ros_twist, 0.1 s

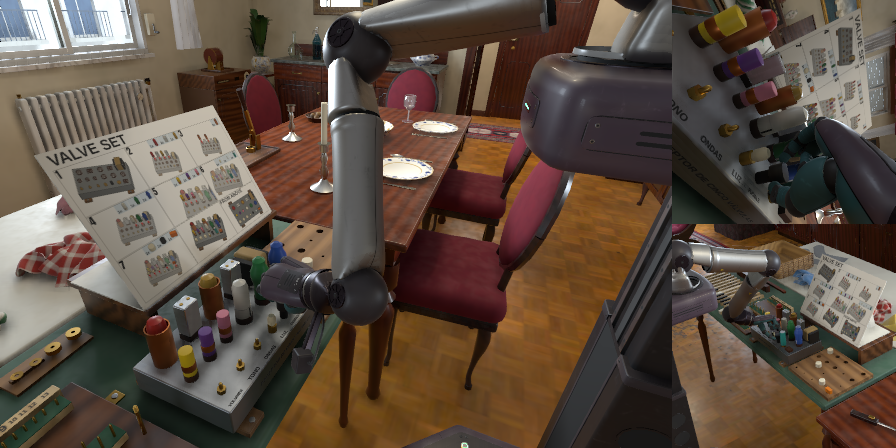R 473 94 100, 30 -50 -81, 95 7 31, 14, tips 15 27 124, 15 68 126, 7 44 64, -9 42 57, -22 41 51. Base. Camera 183 541 558, 34 -81 -49, -92 -40 2

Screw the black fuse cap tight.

twist: {linear: {x: 0.000, y: -0.005, z: -0.002}, angular: {x: -0.02, y: 0.00, z: 2.00}}
gripper: {position: 0.015}
thumb: {thumb_x: 0.000, thumb_y: -0.010, thumb_z: 0.001}
index: {index_x: 0.000, index_y: 0.000, index_z: 0.000}
middle: {middle_x: 0.000, middle_y: 0.000, middle_z: 0.000}
ring: {ring_x: 0.000, ring_y: 0.000, ring_z: 0.000}
little: {little_x: 0.000, little_y: 0.000, little_z: 0.000}
cmd_vel: {linear: {x: 0.000, y: 0.000}, angular: {z: 0.00}}
